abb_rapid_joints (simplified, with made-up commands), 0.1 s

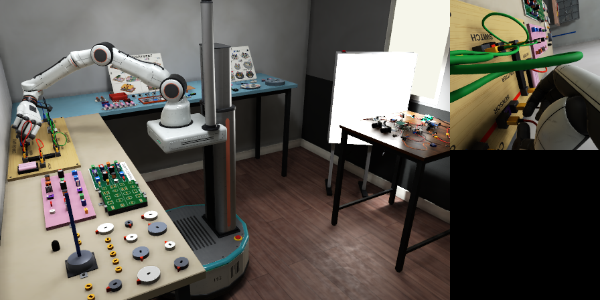R joints 29 56 62 -97 -96 40, 760 -155 909, 58 23 -78, -31 95 5, 3, tips 24 49 155, 26 84 156, 9 62 106, -14 57 94, -30 55 84. Torso joints 529. Base. Camera 620 1661 1516, -41 -82 -39, -89 45 -2
MoveAbsJ [28.9,56.2,62.2,-97.2,-96.1,40.1], v10, fine, tool0;
g_MoveTo 2.6;
Set_thumb [24.4,49.2,154.8];
Set_index [25.8,84.2,156.3];
Set_middle [8.8,61.9,105.7];
Set_ring [-14.1,57.2,94.0];
Set_little [-30.3,55.3,84.2];
Set_torso [528.6];
Set_base [0.0,0.0,0.0];

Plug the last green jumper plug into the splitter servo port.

MoveAbsJ [29.0,56.1,62.4,-97.2,-95.9,39.9], v10, fine, tool0;
g_MoveTo 0.1;
Set_thumb [24.4,52.2,154.8];
Set_index [25.8,82.2,156.3];
Set_middle [8.4,61.6,105.0];
Set_ring [-14.1,57.4,93.2];
Set_little [-29.9,55.3,83.8];
Set_base [0.0,-0.1,0.0];
